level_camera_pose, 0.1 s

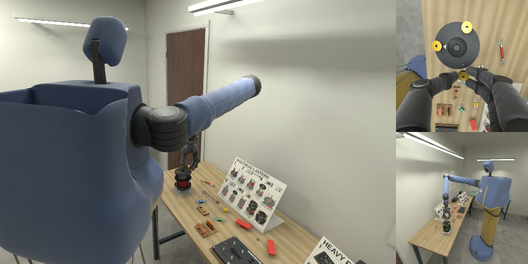R -35 720 1378, 0 100 0, 84 0 54, 14, tips 0 -19 175, 15 17 177, -15 18 177. Base. Camera 1780, 1 32 95, 100 -3 0
R491680594500600500584500554014t500500500i500500500m500500500 B500500500

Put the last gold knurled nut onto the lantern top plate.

R491681595500600501584500554000t500506498i500495499m500495498
